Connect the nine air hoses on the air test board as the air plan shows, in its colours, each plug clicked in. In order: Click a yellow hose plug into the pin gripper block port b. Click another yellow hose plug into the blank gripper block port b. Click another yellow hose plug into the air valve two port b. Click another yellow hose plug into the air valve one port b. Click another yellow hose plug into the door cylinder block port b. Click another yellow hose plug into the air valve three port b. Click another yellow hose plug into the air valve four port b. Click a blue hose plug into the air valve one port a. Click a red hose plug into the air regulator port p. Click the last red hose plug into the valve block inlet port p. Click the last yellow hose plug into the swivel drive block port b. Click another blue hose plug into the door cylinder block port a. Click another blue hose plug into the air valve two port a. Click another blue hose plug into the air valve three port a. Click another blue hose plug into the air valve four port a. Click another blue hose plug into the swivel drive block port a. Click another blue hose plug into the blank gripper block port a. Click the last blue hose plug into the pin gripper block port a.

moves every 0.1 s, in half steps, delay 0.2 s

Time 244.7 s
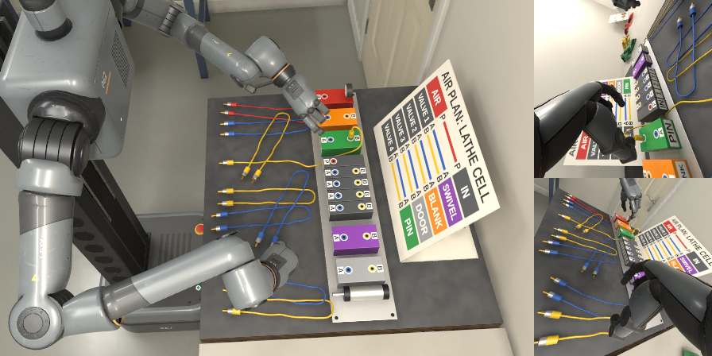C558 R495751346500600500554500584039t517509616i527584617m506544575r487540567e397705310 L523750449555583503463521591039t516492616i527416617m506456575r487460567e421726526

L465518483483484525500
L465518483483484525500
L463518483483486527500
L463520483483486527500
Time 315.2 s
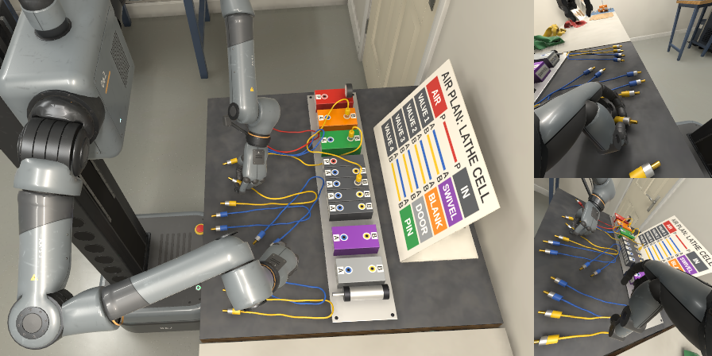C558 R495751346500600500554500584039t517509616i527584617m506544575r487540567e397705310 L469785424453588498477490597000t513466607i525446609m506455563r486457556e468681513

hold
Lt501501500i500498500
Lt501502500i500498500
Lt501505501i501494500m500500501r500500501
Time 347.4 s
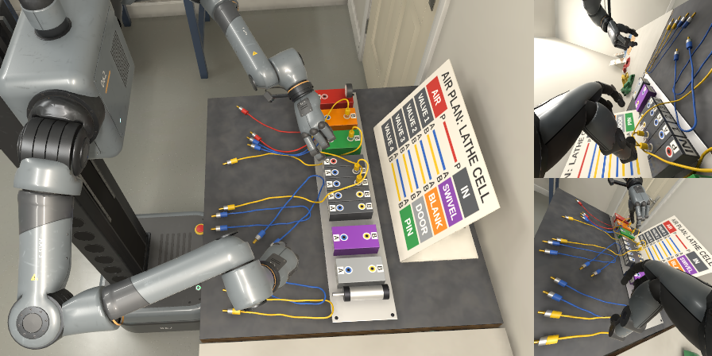C558 R495751346499600500554500584039t517509616i527584617m506544575r487540567e397704310 L527748427556579473502531595039t517492616i527416617m506456575r487460566e447700532

R467526479503480522500 L472486573503486518500
R465530475503478524500 L469486583503484520500
R463532473505476526500 L465486591503484520500
R463534473505474526500 L463488593503482522500
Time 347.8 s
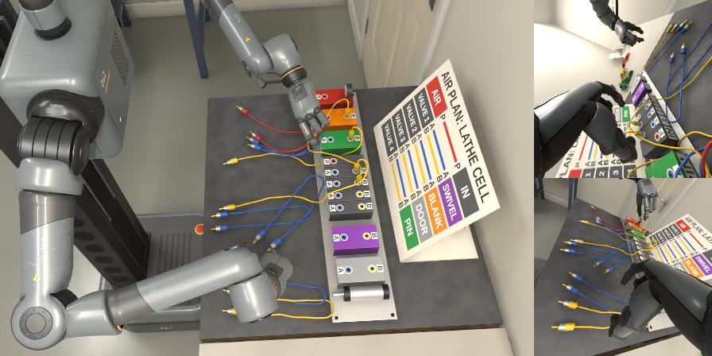C558 R489756341486599500543506590039t517509616i527584617m506544575r487540567e401703309 L522745442548585480490528595039t517492616i527416617m506456575r487460566e439693542

R463536473503474526500 L463490595505482524500
R465540475503476526500 L463492595505482524500
R467542479503476526500 L463492595505482522500
R473540483501478522500 L463498595503482522500
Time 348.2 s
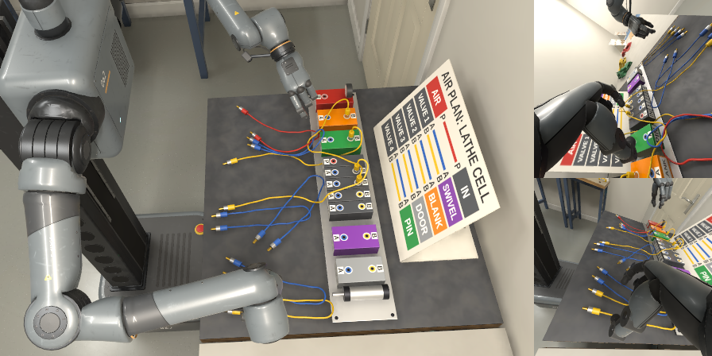C558 R480764335467594499523509597039t517509616i527584617m506544575r487540567e407703310 L513743462536592488473523594039t517492616i527416617m506456575r487460566e427679552

R482538487501484518500 L463500595503482522500
R486532490500492510500 L463502595505482522500
R488528492 L463506595505482524500
R492516496 L463510595503482524500
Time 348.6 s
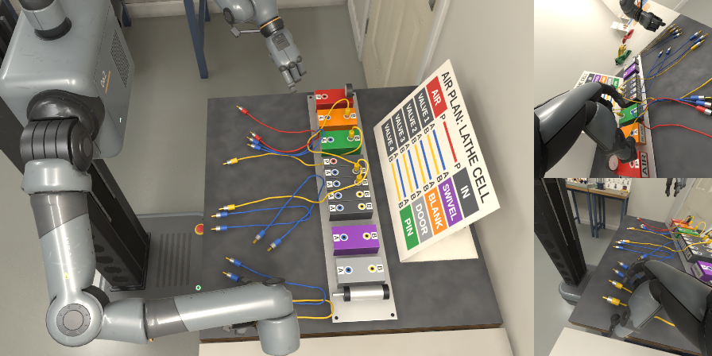C558 R474773332453588495508510599039t517509616i527584617m506544575r487540567e413706312 L505742483523597494457515589039t517492616i527416617m506456575r487460566e416664556

L463514597505482522500
L463520595505484520500
L465528591503486520500
L471534577502492512500
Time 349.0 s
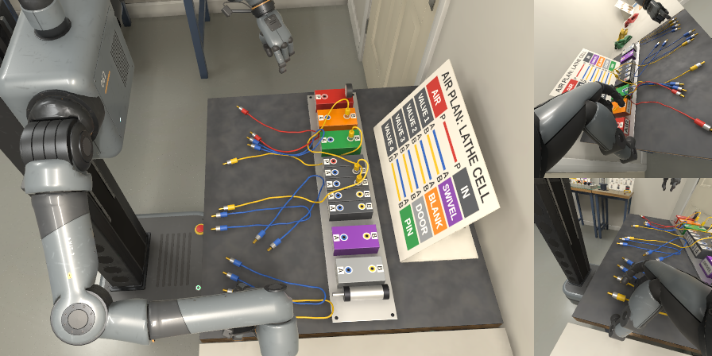C558 R473776331453588495508510599039t517509616i527584617m506544575r487540567e413707312 L496745504507600499444505583039t517492616i527416617m506456575r487460566e408655556

L478536559
L485532539
L491526522
L496514508
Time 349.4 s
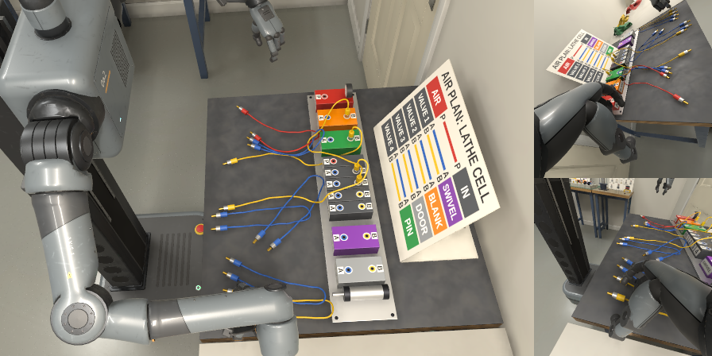C558 R473776331453588495508510599039t517509616i527584617m506544575r487540567e413707312 L490752519500600500440500580039t517492616i527416617m506456575r487460566e406654556

hold
L500500500
hold
R500502500
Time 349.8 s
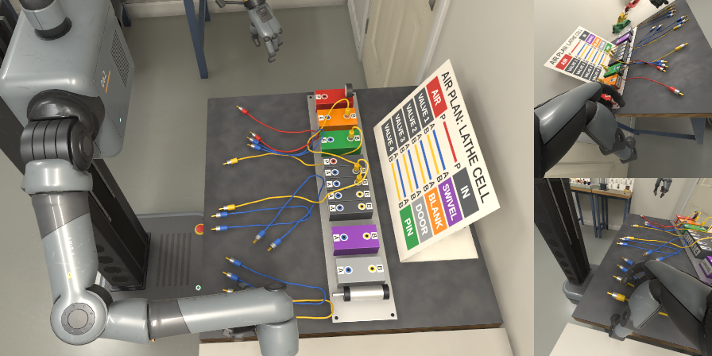C558 R473776331453588495508510599039t517509616i527584617m506544575r487540567e413707312 L489755521500600500440500580039t517492616i527416617m506456575r487460566e407654556

R500504500
R502508500
R502510498
R500510498
R500510500
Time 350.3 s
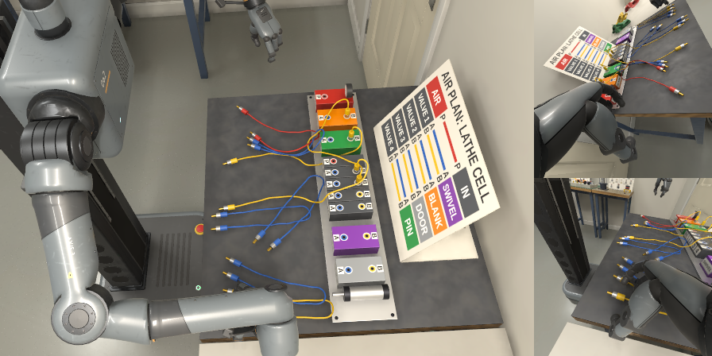C558 R473777331453588495508510599039t517509616i527584617m506544575r487540567e413707313 L489755521500600500440500580039t517492616i527416617m506456575r487460566e407654556

R502512500
R502512500
R500510500
R500510500
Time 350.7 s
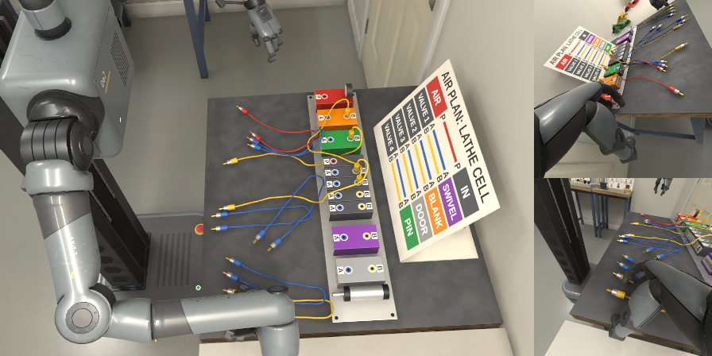C558 R473779331453588495508510599039t517509616i527584617m506544575r487540567e414708313 L489755521500600500440500580039t517492616i527416617m506456575r487460566e407654556

R500510500
R500510500
R500510500
R500510500
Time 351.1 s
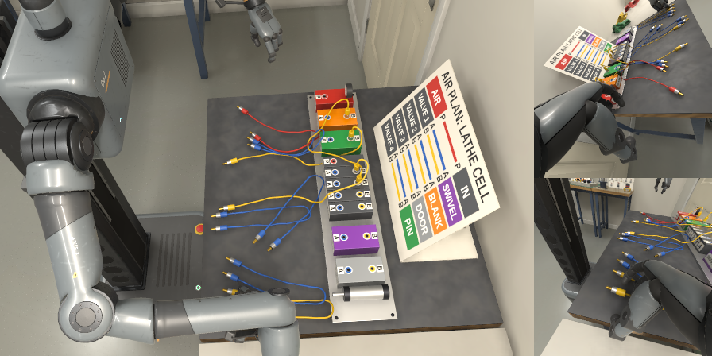C558 R473781331453588495508510599039t517509616i527584617m506544575r487540567e415709314 L489755521500600500440500580039t517492616i527416617m506456575r487460566e407654556

R500510500
R500510500
R500500500
hold
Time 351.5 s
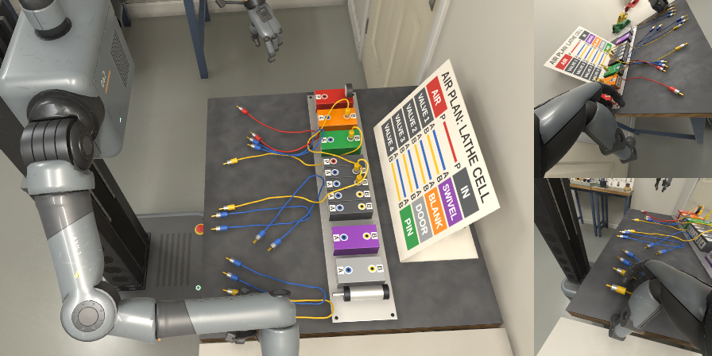C558 R473783331453588495508510599039t517509616i527584617m506544575r487540567e415710315 L489755521500600500440500580039t517492616i527416617m506456575r487460566e407654556

hold
hold
hold
hold
